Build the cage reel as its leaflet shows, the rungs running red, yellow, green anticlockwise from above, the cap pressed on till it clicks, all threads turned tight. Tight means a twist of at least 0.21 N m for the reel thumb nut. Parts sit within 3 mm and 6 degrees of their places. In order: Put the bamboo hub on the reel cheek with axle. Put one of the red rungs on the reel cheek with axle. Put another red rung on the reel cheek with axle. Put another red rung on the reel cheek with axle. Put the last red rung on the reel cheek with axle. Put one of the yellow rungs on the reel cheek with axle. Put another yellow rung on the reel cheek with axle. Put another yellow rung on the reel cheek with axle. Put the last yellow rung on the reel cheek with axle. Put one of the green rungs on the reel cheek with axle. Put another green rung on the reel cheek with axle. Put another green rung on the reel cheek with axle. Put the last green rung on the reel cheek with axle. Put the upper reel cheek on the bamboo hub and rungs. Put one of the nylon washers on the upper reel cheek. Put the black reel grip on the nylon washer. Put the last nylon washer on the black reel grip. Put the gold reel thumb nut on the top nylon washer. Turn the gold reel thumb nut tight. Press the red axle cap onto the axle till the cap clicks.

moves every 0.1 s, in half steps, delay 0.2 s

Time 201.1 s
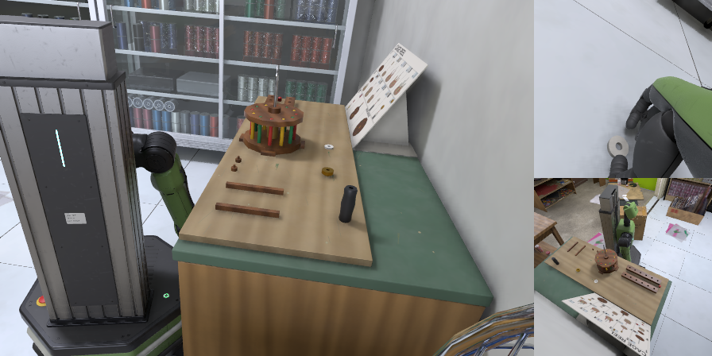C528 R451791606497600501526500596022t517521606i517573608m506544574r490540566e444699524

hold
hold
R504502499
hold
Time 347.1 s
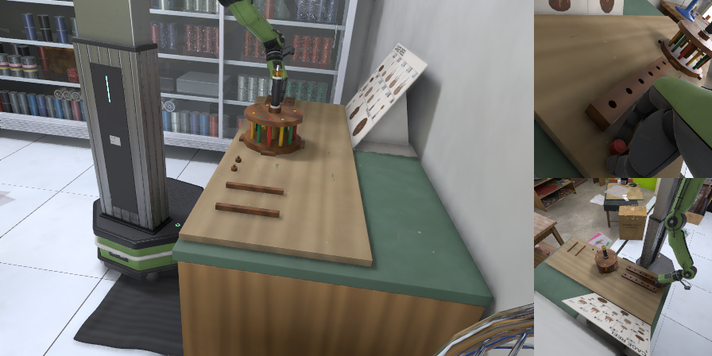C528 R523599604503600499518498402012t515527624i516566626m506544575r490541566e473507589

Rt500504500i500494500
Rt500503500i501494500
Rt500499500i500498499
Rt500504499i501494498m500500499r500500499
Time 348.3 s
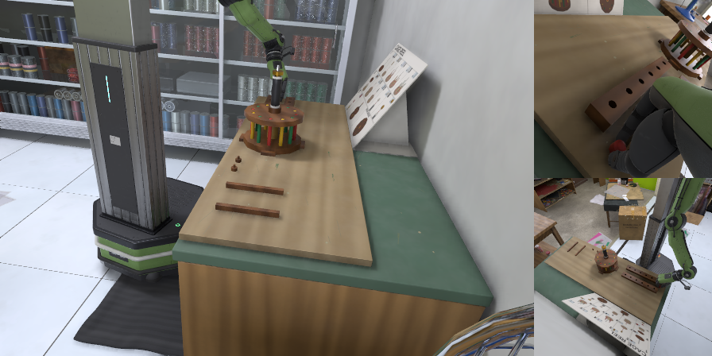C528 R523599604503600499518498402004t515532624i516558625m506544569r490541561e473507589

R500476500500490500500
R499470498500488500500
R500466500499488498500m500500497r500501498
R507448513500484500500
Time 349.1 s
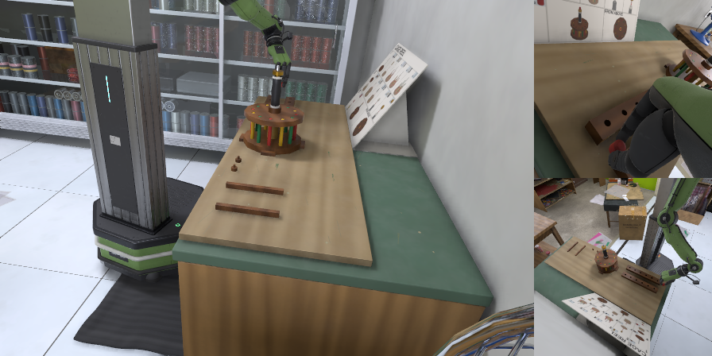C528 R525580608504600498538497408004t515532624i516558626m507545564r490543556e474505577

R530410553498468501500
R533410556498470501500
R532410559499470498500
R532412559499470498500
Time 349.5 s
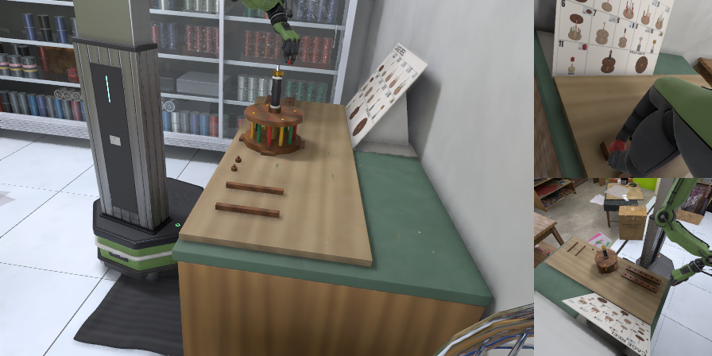C528 R531563618504600499556497418005t515532624i516558626m507545563r490543556e479502576

R532412559497470499500
R531416557497472499500
R530420555499474498500
R524436544499478498500
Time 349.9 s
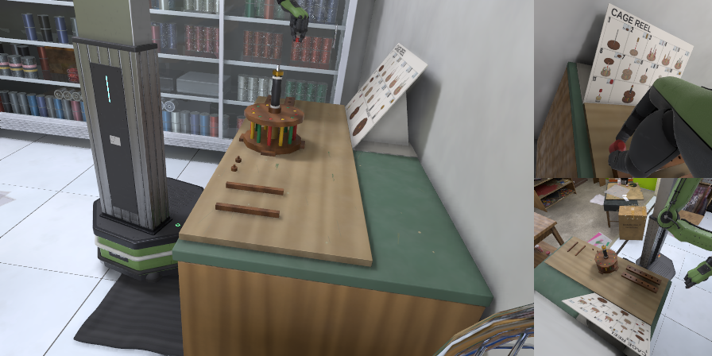C528 R539542632505600499575495434005t515532624i516558626m507545563r490543556e488497581

R518454532500484500500
R508478516
R504492505500498500500
hold
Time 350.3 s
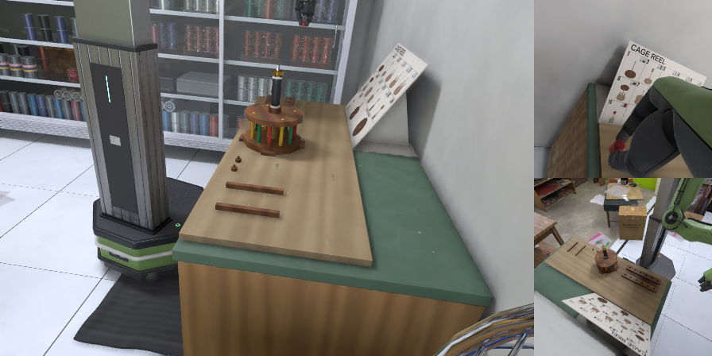C528 R543532639506600499582495443005t515532624i516558626m507545563r490543556e492495585

R500500500
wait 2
B500500497
B500500491
B500500481
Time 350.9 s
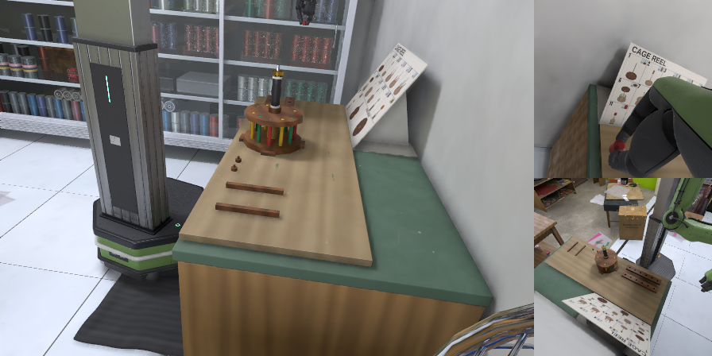C528 R543532639506600499582495443005t515532624i516558626m507545563r490543556e492495585

R499500498 B500500470
B500500460
B500500451
R499500498 B500500444
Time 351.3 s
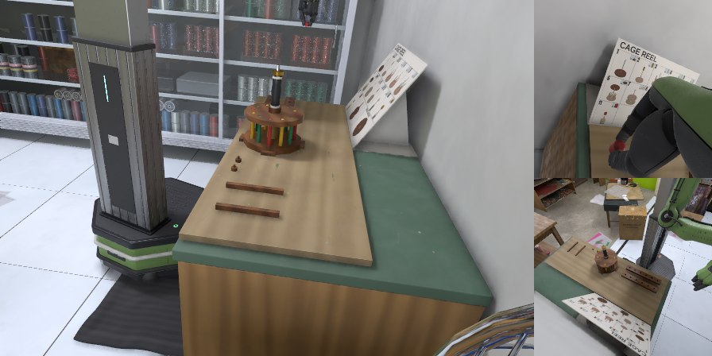C528 R546532626506600498577494437005t515532624i516558626m507545563r490543556e491495577

R499500498 B500500437
B500500431
B500500426
B500500422
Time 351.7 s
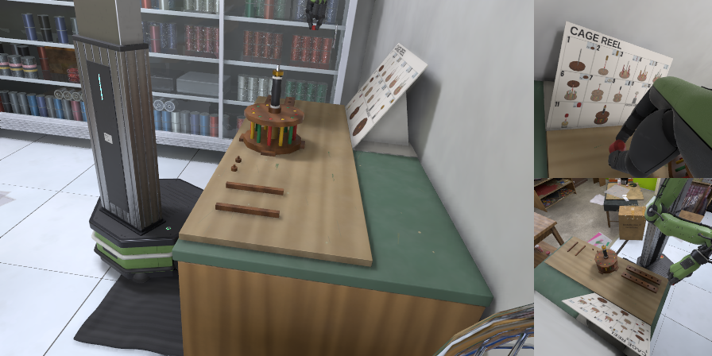C528 R549532597505600497564494424005t515532624i516558626m507545563r490543556e485495559

R499498498 B500500420
R499498498500502500500 B500500418
B500500418
R498500501500500500500 B500500419
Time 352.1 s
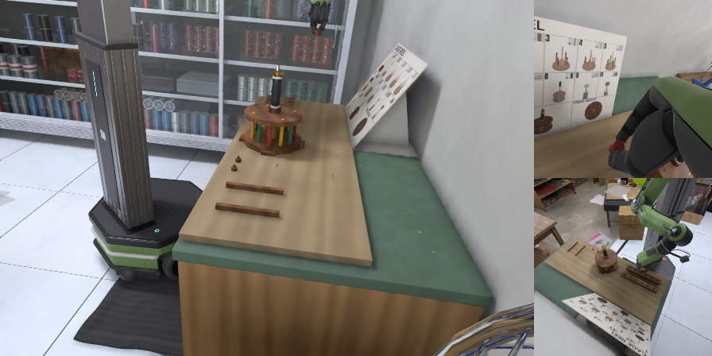C528 R544532560504600496544494410005t515532624i516558626m507545563r490543556e474494538

B500500423
B500500427
B500500432
B500500438
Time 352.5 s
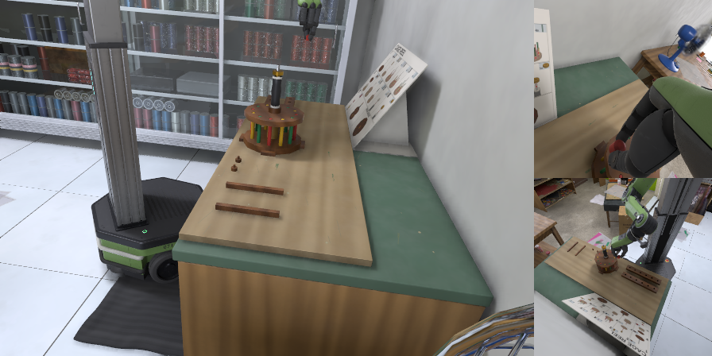C528 R532532525503600495522494403005t515532624i516558626m507545563r490543556e458495520

B500500445
B500500454
B500500463
R503498501 B500500472
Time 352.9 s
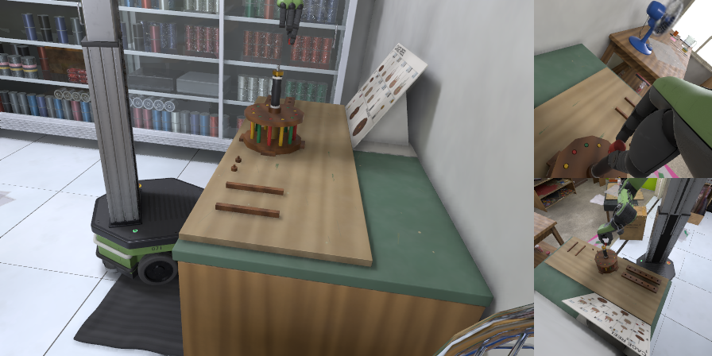C528 R518532503503600495505494400005t515532624i516558626m507545563r490543556e444495510

B500500482
R501500504
R501500502
Rt501510497i501493498
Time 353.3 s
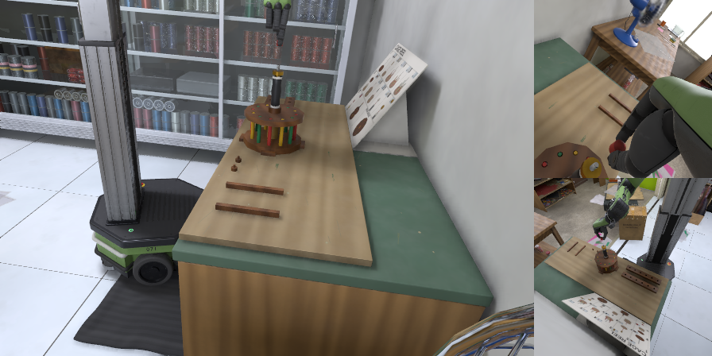C528 R512532496502600495500495400005t515532624i516558626m507545563r490543556e439495507

hold
hold
R501520502502492499500
R501540504502486499500
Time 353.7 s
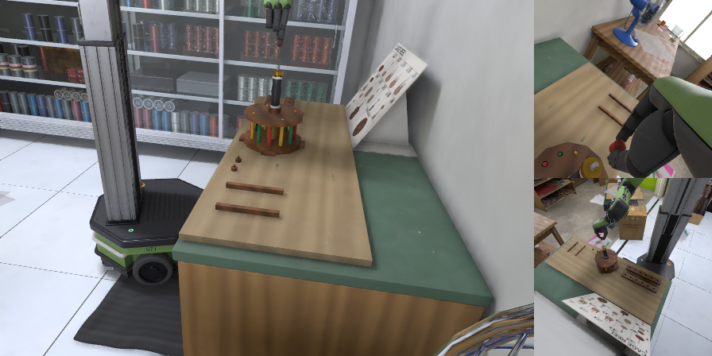C528 R512532496502600495500495400004t515533624i516559626m507545563r490543556e439495507

R501544504503486501500
R501534504502488499500
R501518504502492499500
R501506502
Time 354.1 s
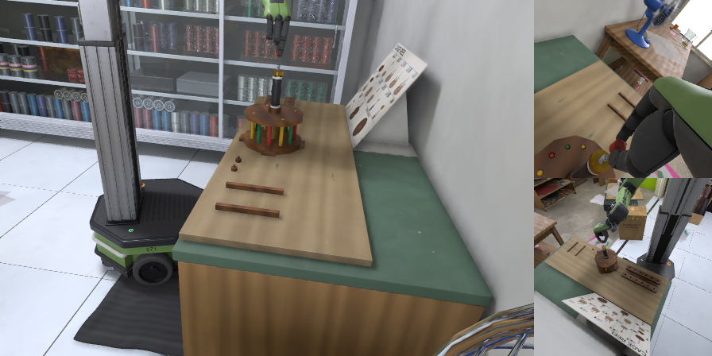C528 R513539497503600497510497401004t515533624i516559626m507545563r490543556e436496508

hold
hold
R500508500
R500516500503500501500
R500520500
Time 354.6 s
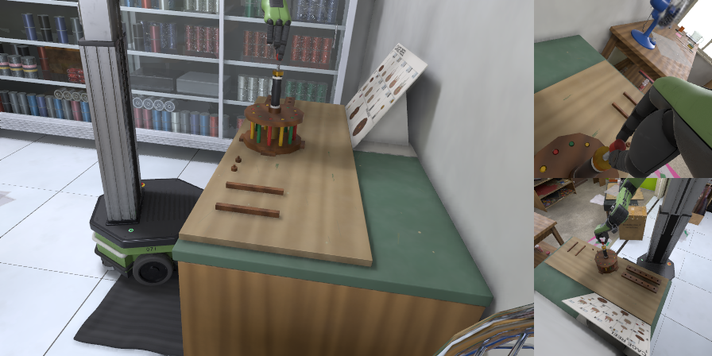C528 R513540497503600497511497401004t515533624i516559626m507545563r490543556e436497508

R500518500503500501500
hold
R500504500
hold
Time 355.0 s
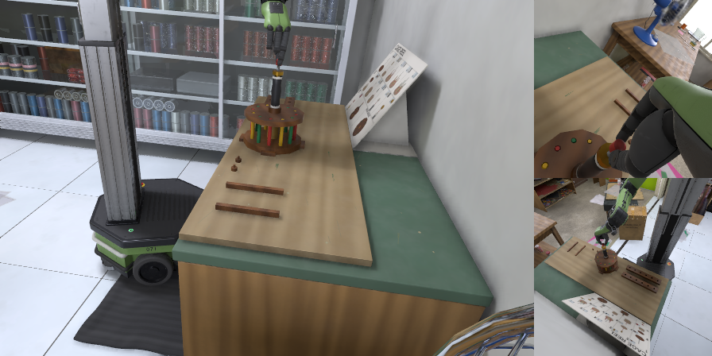C528 R513545497502600499511499401004t515533624i516559626m507545563r490543556e435497510

hold
R499502503t502510497i502489497
R499504503t502516495i503483494m500499501r500500501
R499506503t502519493i503480492
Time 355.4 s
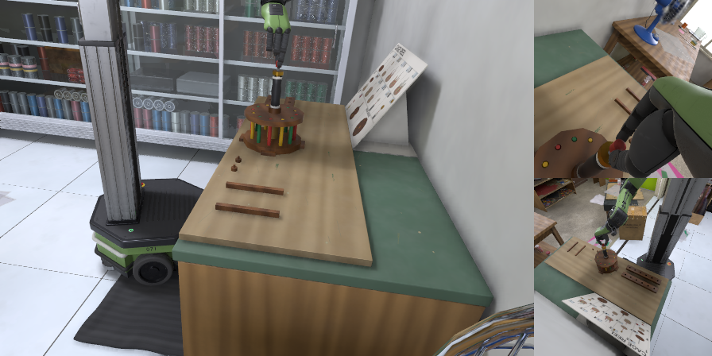C528 R513545497502600499511499401004t515533624i516559626m507545563r490543556e435498510

R500508500t502520493i503479492
R500508500500500500500
R500508500m500501499r500500499
R500512500501498502500
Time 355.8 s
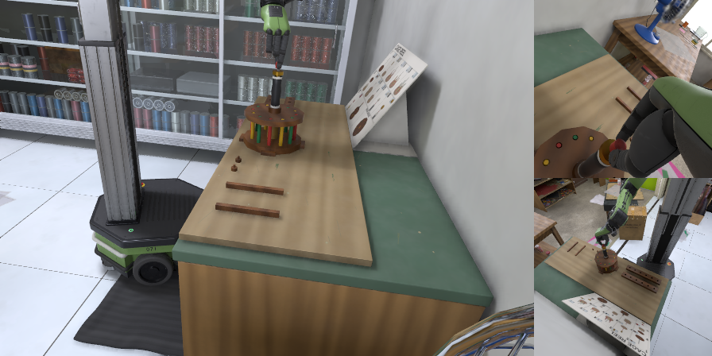C528 R513546497502600500511499401002t515534624i516558626m507544563r490543556e435498510

R500512500
R500510500
hold
hold
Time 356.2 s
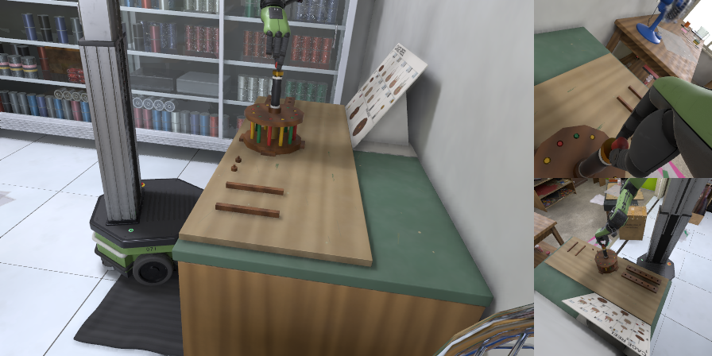C528 R513547497501600500512500401002t515535624i516558626m507545562r490543556e435498510

R500508500t502519493i504478491
Rt502520493
hold
R500508500500500500500t504519493
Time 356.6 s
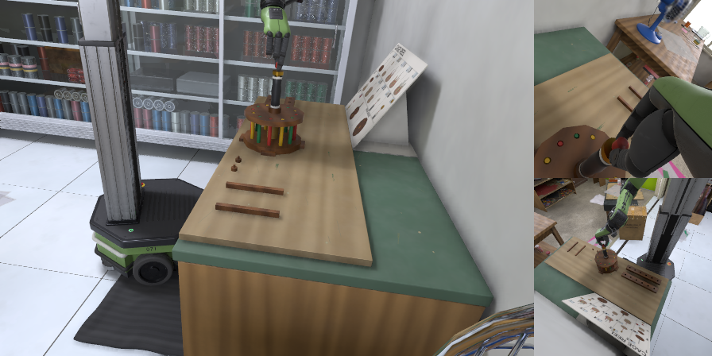C528 R513547497501600500512500401002t515535624i517558626m507545562r490543555e435498510

Ri500478490
hold
Rt507519493
hold
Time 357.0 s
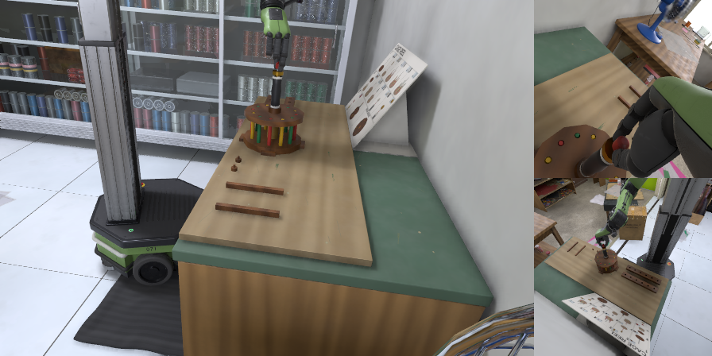C528 R513547497502600500512500401001t513536623i520558626m507545562r490543555e435498510

R499508498t508519493
hold
Rt509520493
R500508500
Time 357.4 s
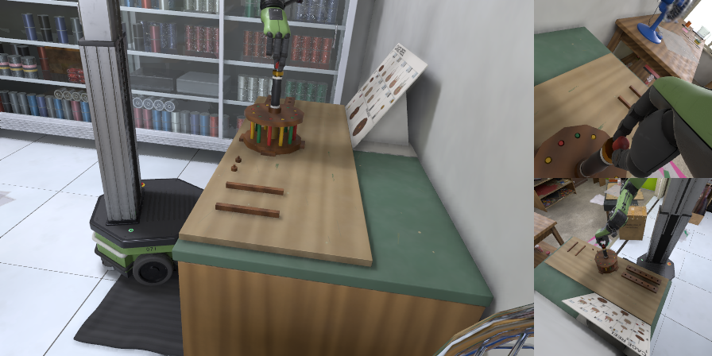C528 R513547497502600500512500401001t513535623i520558626m507545562r490543555e435498510

hold
Rt509520492
R500510500
hold
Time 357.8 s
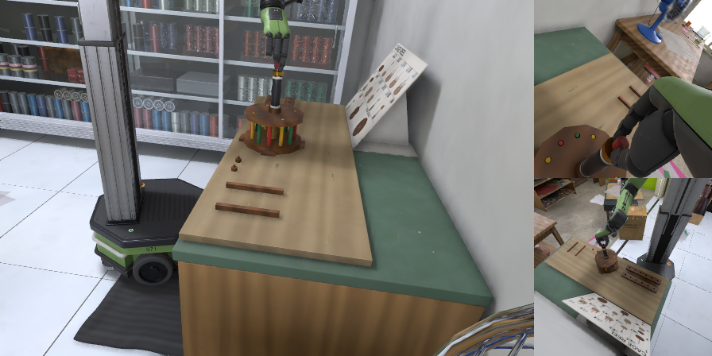C528 R513547497502600500512500401001t514535624i520558626m507545562r490543555e435498510

R500512500
Rt509520492
hold
hold
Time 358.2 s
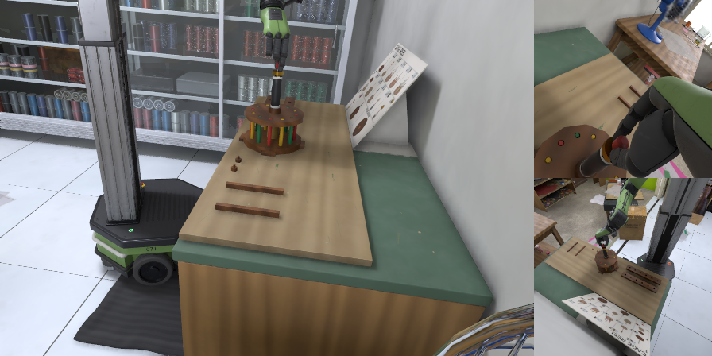C528 R513547497502600500512500401001t515535623i520558626m507545562r490543555e435498510

R500506500t504510497i499488496
R500502500t499500500i500499500
R502502499t499498500i501501500
R502500499t499497500i501502500
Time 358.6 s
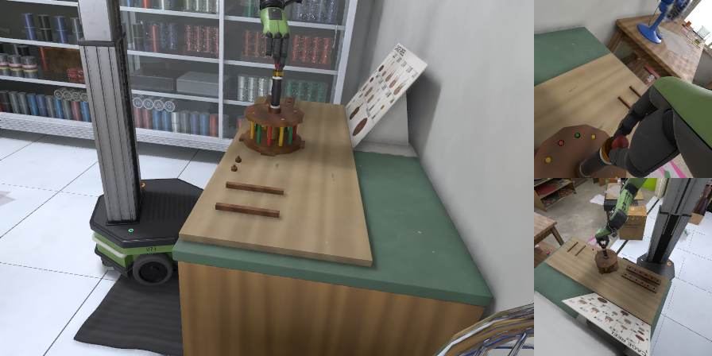C528 R513547497502600500512500401002t517535624i519559626m507545562r490543555e435498510

R500490500498502501500t500497500i500503500
R502478499t500495500i499506499m500499503r500499502
R502470499497502499500t500497500i497505499m500499506r500499505
R499470498496502499500i497503499r500499506
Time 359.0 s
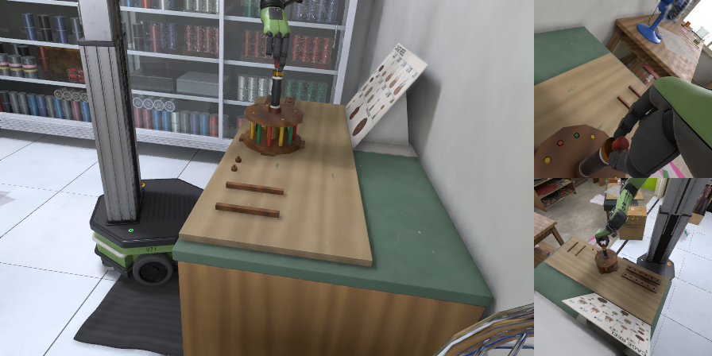C528 R513546497501600500511499401007t515531624i519562626m507545563r490543555e436498510

R499482498i497500500m500500506r500499505
R500494500t500499501m500500505r500499505
Rm500500502r500499504
Rt500503501i500496500m500499504r500499503
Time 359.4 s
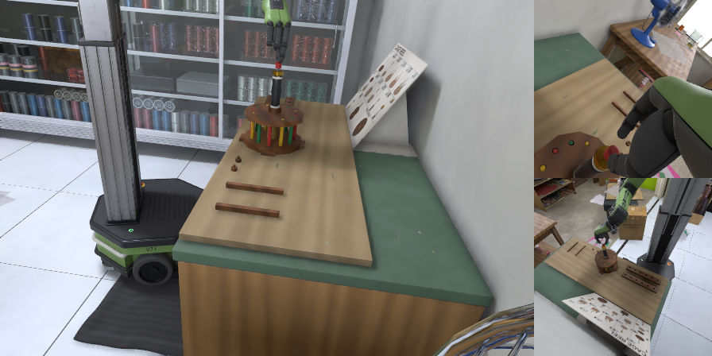C528 R513541497502600498510497401011t515529624i516566625m507544570r490542562e436497509

Rt500505500i500495500r500499502
Rt500506500i500494500
Rt500506500i500494500
Rt500505500i501494500
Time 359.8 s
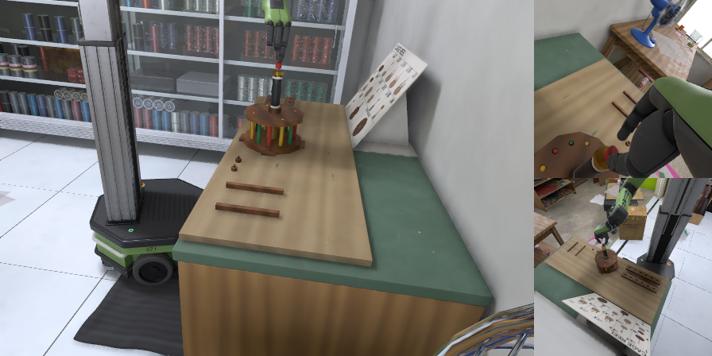C528 R513541497502600498510497401006t515531625i516562626m507543574r490540566e436497509

Rt500505500i501494500
Rt500505500i501494500
Rt500505500i501495500
Rt500502499i500497499
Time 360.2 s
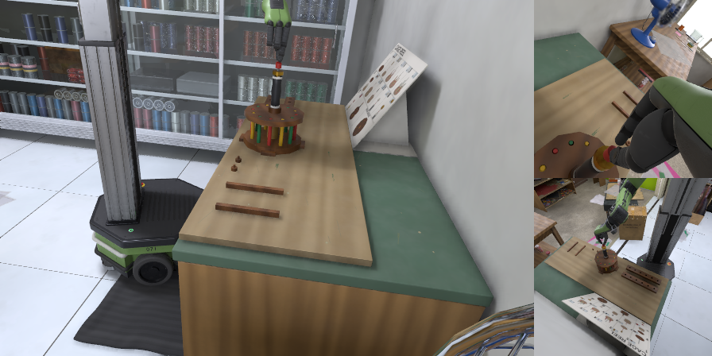C528 R513541497502600498510498401000t515538625i516555626m507543575r490540566e436497509

Rt500508497i501491497m500500499r500500499
Rm500500497r500500497
Rt500506499i500499500
Rr500501498
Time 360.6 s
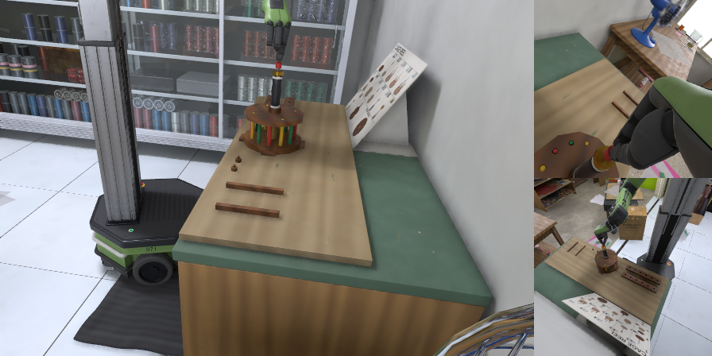C528 R513541497502600498510498401000t515539625i517549625m507543574r490540566e436497509

Rt500505499r500501500
Rt501506498i501497499
Ri501496498m500500499r500500499
Rm500500498
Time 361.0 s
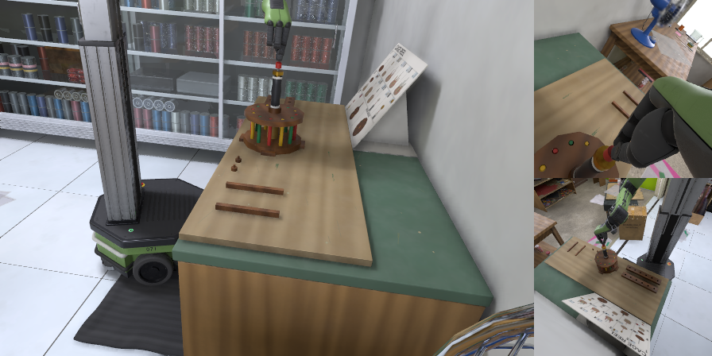C528 R513541497502600498510498401000t515540625i517551626m507543572r490541564e436497509

Rt500503499i500500499m500500499
Rt500503499i500502500m500500501r500500501
Rm500500503r500500502
Rr500500503
hold
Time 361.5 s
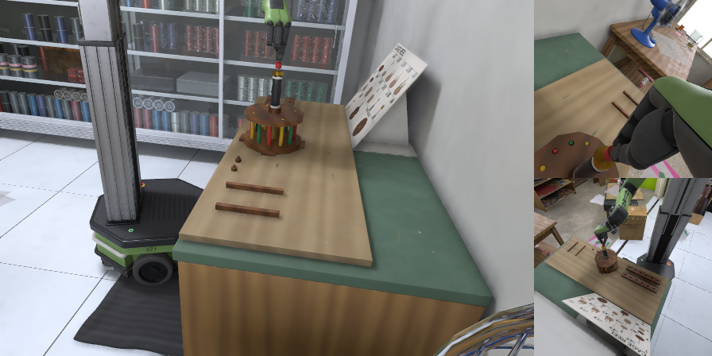C528 R513541497502600498510497401000t514539625i517550625m507543572r490541563e436497509

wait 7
Rt500503499m499500501
hold
hold
hold
Rt500504499
hold
hold
Rt500503499
hold
hold
hold
R500504500t500504499m500500499
R499510498500500500500
R499514496
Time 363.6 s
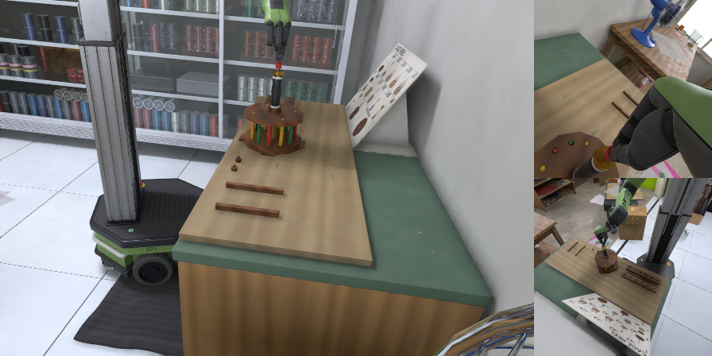C528 R513541497502600498510497401000t514538625i517550625m506543574r490541565e436497509

R499514498i500501500
R497516499501500502500t501507498i500498499
Rt502510497i501494498m501500499r500500499
R499512496t502511497i501493497m501500498r500500498
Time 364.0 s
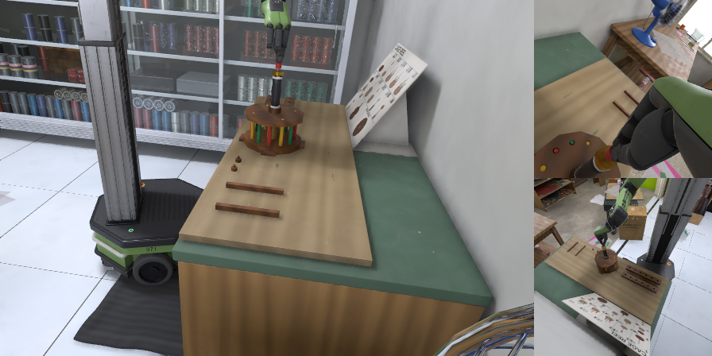C528 R513543496502600498511498401000t514539625i517550625m506543573r490541565e436497509

Rm500500497r500500497
Rr500500497
Rt501507498i500497499r500500499
Rt501507499i500498500m500500501r500500501
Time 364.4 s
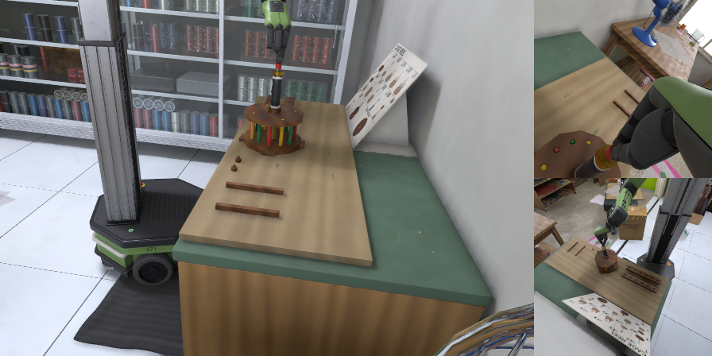C528 R513543496502600498511498401000t514540625i517549625m506543570r490541563e436497509

R499504496
R497492497498502501500t502514496i501490496
R499482496t504523491i504479491m500500497r500500497
R499474496496502499500i504479491
